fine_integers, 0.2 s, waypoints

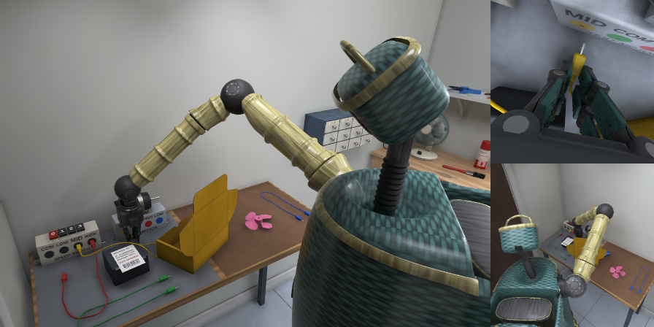R 840 -207 52, 12 -8 -99, -60 -80 -1, 13. Base. Camera 142 582 820, 29 -86 -42, -94 -33 3
84009,-20732,5161,29371,-9894,2108,1289,0,0,0

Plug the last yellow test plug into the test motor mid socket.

84834,-20777,5226,29368,-9889,1969,6,-4,0,0
